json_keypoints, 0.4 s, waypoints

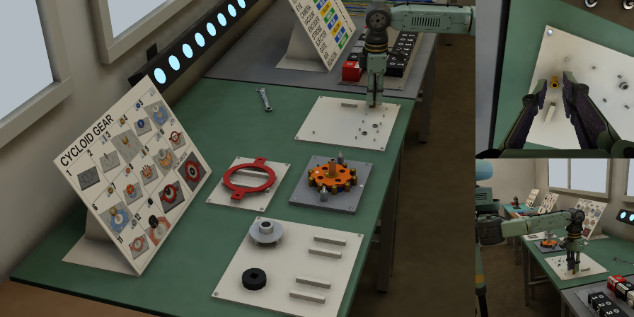R 477 -407 36, 0 0 -100, -4 100 0, 24. Base. Camera 679 1383 912, 10 -85 -52, -99 -8 -6
{"arm": {"points": [476.8, -407.1, 156.1, 477.6, -429.7, 36.2, 475.9, -385.2, 36.1]}, "base": [0.0, 0.0, 0.000]}

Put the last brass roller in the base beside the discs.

{"arm": {"points": [477.0, -407.2, 155.8, 477.3, -421.8, 35.9, 476.2, -393.3, 35.8]}, "base": [0.0, -0.1, 0.000]}
